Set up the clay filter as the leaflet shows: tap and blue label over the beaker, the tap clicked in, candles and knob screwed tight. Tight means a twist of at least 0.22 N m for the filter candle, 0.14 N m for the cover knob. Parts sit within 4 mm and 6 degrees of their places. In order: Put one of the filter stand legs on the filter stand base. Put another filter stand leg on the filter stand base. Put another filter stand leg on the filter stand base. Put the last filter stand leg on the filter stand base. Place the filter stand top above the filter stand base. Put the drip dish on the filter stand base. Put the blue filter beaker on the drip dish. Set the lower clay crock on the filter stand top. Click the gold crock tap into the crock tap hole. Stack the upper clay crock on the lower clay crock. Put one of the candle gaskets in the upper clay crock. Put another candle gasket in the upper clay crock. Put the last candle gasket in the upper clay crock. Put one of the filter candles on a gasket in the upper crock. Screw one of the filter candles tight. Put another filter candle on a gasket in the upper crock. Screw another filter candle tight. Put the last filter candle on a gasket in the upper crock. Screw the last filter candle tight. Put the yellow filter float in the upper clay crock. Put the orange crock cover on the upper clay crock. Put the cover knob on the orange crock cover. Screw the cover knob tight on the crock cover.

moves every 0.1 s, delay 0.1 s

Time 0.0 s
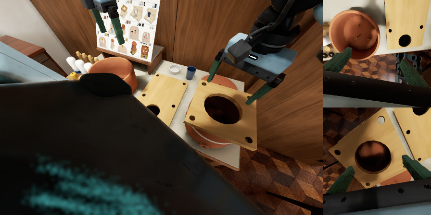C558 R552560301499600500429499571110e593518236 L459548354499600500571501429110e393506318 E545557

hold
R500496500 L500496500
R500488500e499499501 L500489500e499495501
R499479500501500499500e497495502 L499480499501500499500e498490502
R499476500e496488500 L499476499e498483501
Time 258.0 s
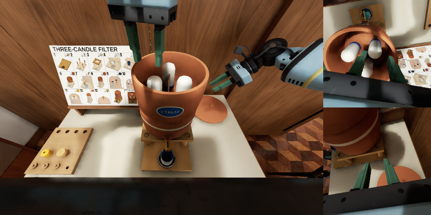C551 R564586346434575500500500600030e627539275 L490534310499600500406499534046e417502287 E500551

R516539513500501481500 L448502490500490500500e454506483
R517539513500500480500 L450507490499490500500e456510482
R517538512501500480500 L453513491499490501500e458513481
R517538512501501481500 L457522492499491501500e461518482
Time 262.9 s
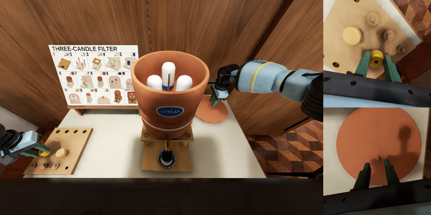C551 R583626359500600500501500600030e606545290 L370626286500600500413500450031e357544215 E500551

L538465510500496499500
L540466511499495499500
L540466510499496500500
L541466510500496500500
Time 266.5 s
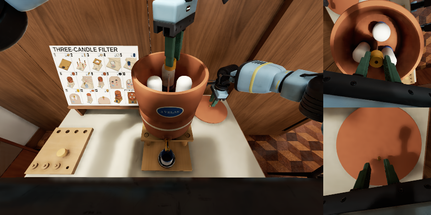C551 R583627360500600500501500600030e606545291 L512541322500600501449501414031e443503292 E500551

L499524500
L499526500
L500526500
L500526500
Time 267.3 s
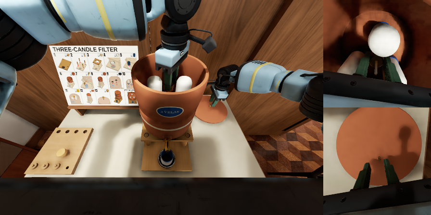C551 R583627359500600500501500600030e606545291 L511562322499600501449500414031e440512296 E500551

L500515500
L500508500
hold
hold
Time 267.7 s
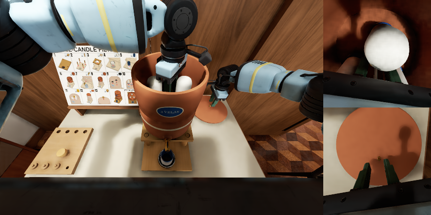C551 R583627359500600500501500600030e606545291 L512569322499600501449500414031e439515297 E500551

R499509502 L500500500500500500510
R499517505 L500500500500500500507
R499519504
R499515503500500500469 L500498500
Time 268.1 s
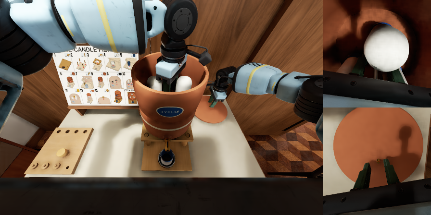C551 R582632361500600500501500600030e603549292 L512569322499600501449500414038e439515297 E500551

R500509501 L500490500
R500503500 L500480500
L500469500
L500461500500500500512e503481492
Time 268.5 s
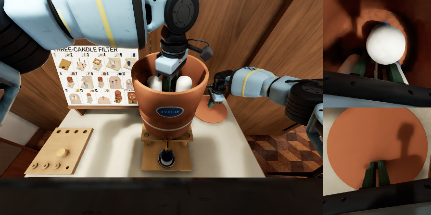C551 R582635361500600500501500600007e602551292 L511565322499600501449500414038e439513296 E500551

L500458500e506477490
L499456500500499500500
L491459498500496500500
R500499501 L482465495500493500500
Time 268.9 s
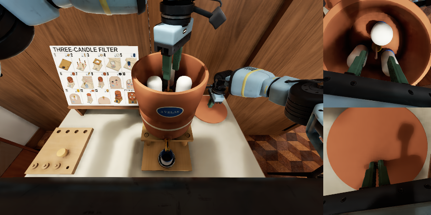C551 R582636361500600500501500600007e602551293 L511546322499600501449500414050e442505293 E500551

R499492501 L470475492500488500500
R499482500 L460484489500485500500e463487489
R497464500 L455491487500483500500
R494451498 L453496485500482500500
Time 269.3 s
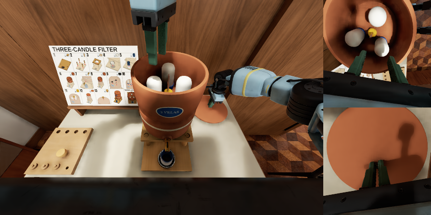C551 R582633360500600500501500600007e602549291 L499534319499600501465500406050e430498288 E500551

R492441497e509466496 L453500485499482500500
R492440496e507466496 L454503486499482500500
R492441497e505468495 L456509487499483500500
R491444496e502471496 L458517487499484500500
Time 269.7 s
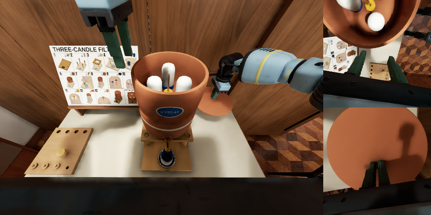C551 R579609359500600500501500600007e607533289 L476535312500600501495501400050e406499280 E500551

R491443496e501472495 L460526488500485500500
R491443496e500475495 L462532488500486501500
R492443495e499475494 L463536489499486500500
R492443496e495474495 L464536489500486500500
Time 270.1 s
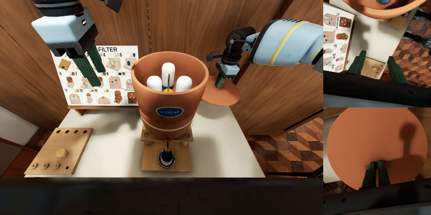C551 R576588357500600500501500600007e607525287 L461545308499600500515500401050e393504275 E500551

R491442497e491474497 L464536489500486500500
R491444495e491476496 L463537489499486500500
R491444495e489476496 L463536489500486500500
R491443496e487478496 L463536488500486500500
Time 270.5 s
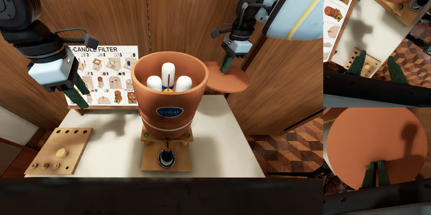C551 R572565356500600500500500600007e605514286 L444561303500600500537500407050e378515265 E500551

R492444496e483478498 L463536488500486500500
R491444495e482478496 L463536489500486500500
R487450493e480480497 L464536489500485500500
R482456490e481481496 L464536489500485500500
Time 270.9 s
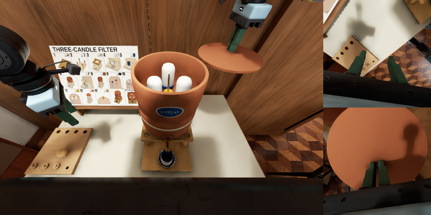C551 R569542354500600500500500600007e598505285 L428578299500600500556500417050e366527252 E500551

R473469485e487485495 L463536489500486500500
R464482480e491487495 L463536489500486500500
R457491477500499500500e493490494 L463536489500486501500
R454495475e491490496 L463536490500486500500
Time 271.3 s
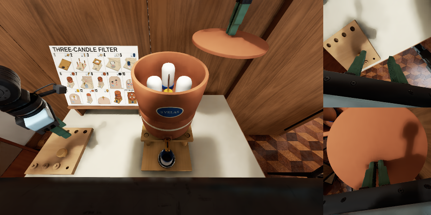C551 R557529348500600500500500600007e592498283 L412594294500600500573499432050e359537237 E500551

R453496474500499500500e488490497 L464535490501486500500
R453496474e484490498 L464536489501486501500
R453495474500499500500e481491498 L467537490500487500500
R453496474e479491498 L471536492500489500500
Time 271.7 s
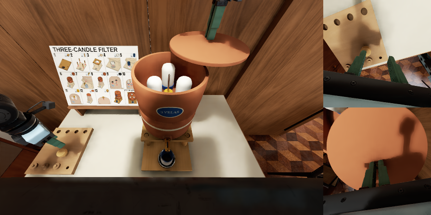C551 R537529337500600500499500600007e587494282 L396611290500600500586500449050e357544224 E500551

R455496476500499500500e478491497 L480532494500492500500
R458497477e477492498 L489525496501496500500
R466499481500499500500e481496499 L495514498
R477500487e487497499
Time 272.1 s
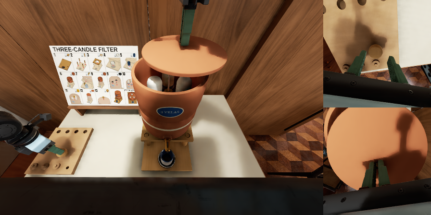C551 R515529325501600500497500600007e576491282 L386626287500600500592500460050e357547219 E500551

R489498493e494498498
Re498499499
hold
hold
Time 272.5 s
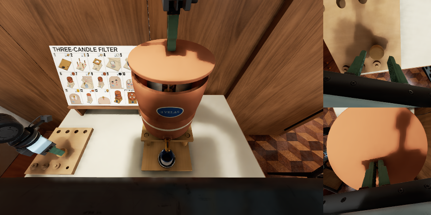C551 R510530322501600500497500600007e574490282 L386626287500600500592500460050e357547219 E500551

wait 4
L500499499
hold
L500500499500499500500
hold
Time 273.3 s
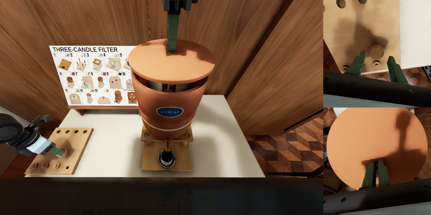C551 R510530322500600500497500600007e574490282 L386626287500600500592500460050e357547219 E500551

R500498499
R499502499
R499506498
R499508498
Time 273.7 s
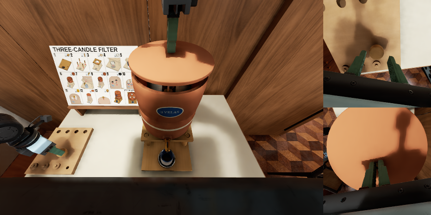C551 R510532322500600500497500600007e574491282 L386626287500600500592500461050e357547219 E500551

R499508498
R499507498
R500504499
R500502499
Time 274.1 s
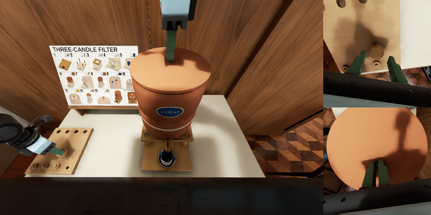C551 R510537322500600500497500600007e576493283 L386626287500600500592500461050e357547219 E500551

R500500499
hold
hold
R500502499500500500519 L500506500
L499512500
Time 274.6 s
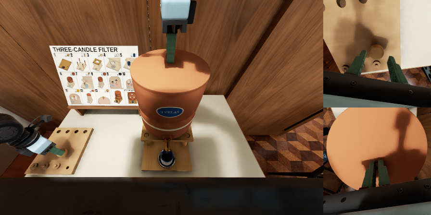C551 R510538322500600500497500600007e576493284 L386626287500600500592500461050e357546220 E500551

L499517500
R500499500500500500488 L499518501
R500490501e497494496 L499515500
R501481500500500501500 L500510500500500500475
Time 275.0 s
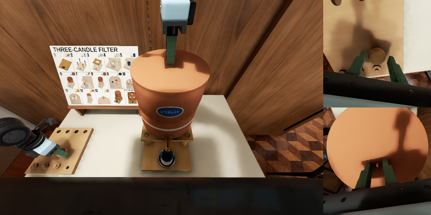C551 R510538322500600500497500600012e576492283 L386634287500600500592500461050e357546223 E500551

R502478500500500504500 L500505500
R505479501500500508500
R508486503499500512500
R510495504499500516500
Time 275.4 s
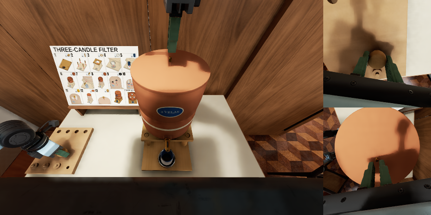C551 R511530322494600500497500600012e578491282 L386636287500600500592500461036e358546224 E500551

R511500504499500518500
R511500503499500518500
R511500503500500518500
R511500503500500518500 L500498500
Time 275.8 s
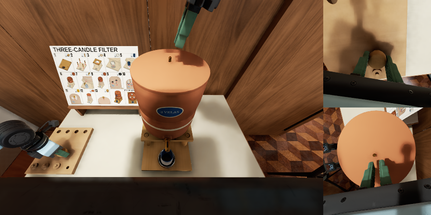C551 R515528324469595499497500600012e593497282 L386636287500600500592500461036e357546224 E500551

R511501503499500518500e533519494 L502492500500499500500
R511503504499500519500 L506484501500498500500
R511504504499500519500 L513474504500494500500
R512504503499500518500 L522467507500489500500
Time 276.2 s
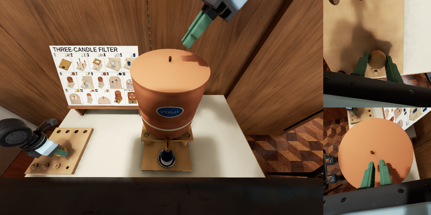C551 R521529326440580499497500600012e612509279 L388630287500600500593500464036e357546223 E500551

R512504503499500518500 L530464509499485500500
R512505504499500518500 L535463510499483500500
R512505504500500518500 L536462511500482500500
R513504503500500519500 L536462510500482499500
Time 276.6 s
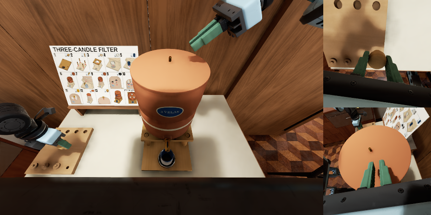C551 R526531327421561498497500600012e623522275 L401614291500600500599500486036e358543231 E500551

R513504503499500519500 L536462510500482499500
R513504503499500518500 L536462510499482500500
R513504504499500518500 L536462511499482500500
R513503504499500518500e512523489 L536462511500482499500
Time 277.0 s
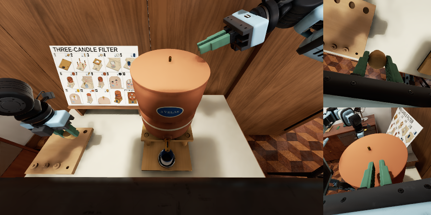C551 R531532328408539498498500600012e629532272 L415599295500600501599500511036e361538241 E500551

R513504503500500518500 L536462511500482499500
R513505502500500517500 L536462511500482500500
R510508503499500513500 L536462511500482500500
R507508503500501508500 L536462511500482500500e524471529
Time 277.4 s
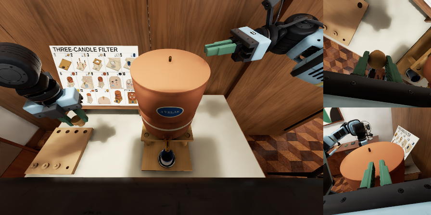C551 R537534330401513498498500600012e633543268 L431582300499600501593500538036e368529257 E500551

R503505501500500504500 L536462511500482499500e527469526
L536462510500482499500
L536463510500482500500
L536462511500482500500
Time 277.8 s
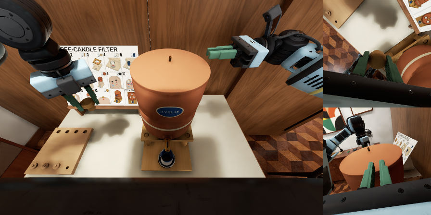C551 R539536330400505498498500600012e634547267 L448564305500600501579500562036e380516269 E500551

L536462511500482500500
L536462511500482500500e536471513
L536463510500482500500e537472510
L536464510500482499500e538475509
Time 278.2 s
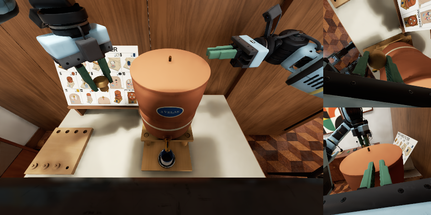C551 R539536330400505498498500600012e634547267 L464547310499600500558500581036e396503276 E500551

L536470511500482500500e539478508
L536476511500482500500e540481507
L537483511500482500500e539486506
L537487511501482500500
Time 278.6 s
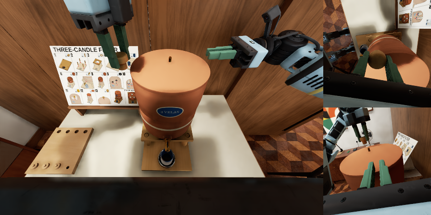C551 R539536331400505498498500600012e634547267 L480534314499600500533501594036e413494280 E500551

L537489511501482500500
L536490511500482500500
L536491511500482500500
L535492511501483500500
